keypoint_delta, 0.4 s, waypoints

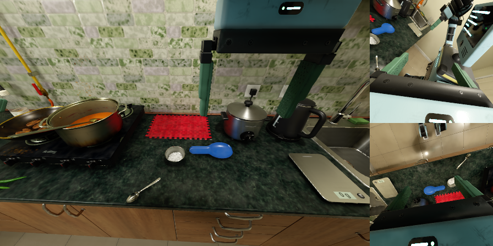R 89 89 164, 0 100 0, -100 0 4, 110. L -273 48 116, 96 29 0, 17 -58 -80, 110. Camera 495, 0 58 81, 100 0 0

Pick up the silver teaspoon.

R500500500500500500500500500 L524523484437556414525490449
